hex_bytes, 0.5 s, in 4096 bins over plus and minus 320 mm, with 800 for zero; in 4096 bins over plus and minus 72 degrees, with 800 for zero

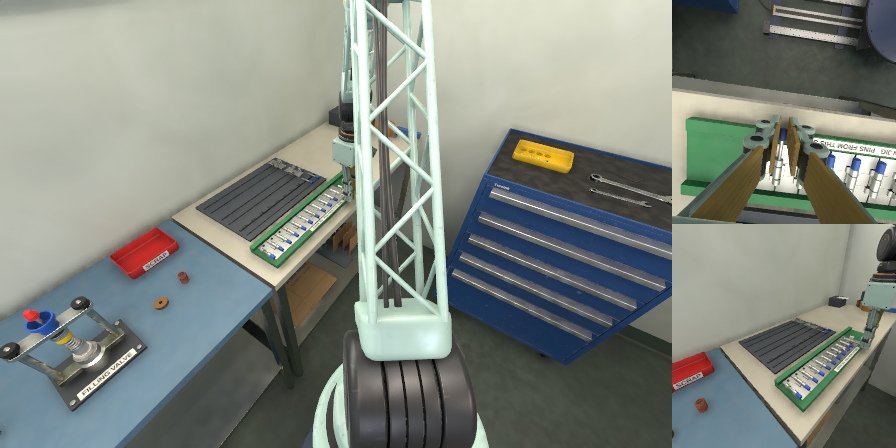R 53 683 862, 0 100 0, -57 0 -82, 10. Camera 726, 0 70 72, 100 0 0

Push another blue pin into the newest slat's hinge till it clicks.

7E37FE800800800800FFF
